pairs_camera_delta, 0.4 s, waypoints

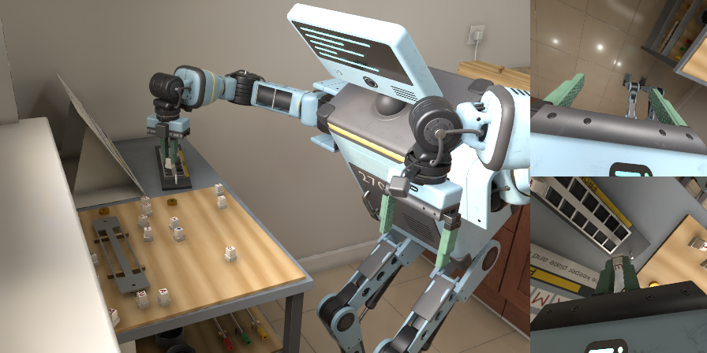R -273 -53 1509, -4 91 42, 94 17 -29, 15. L 245 109 876, -3 90 43, -57 -37 73, 110. Base. Camera 697, 3 -90 -43

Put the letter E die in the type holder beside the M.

R: position x=-29 y=-47 z=+97 rotation rx=+1.2 ry=-24.1 rz=-10.9 grip=-15 | L: position x=+0 y=+0 z=+0 rotation rx=+0.0 ry=+0.0 rz=+0.0 | base forward=+0 left=+0 turn_left=+0.0
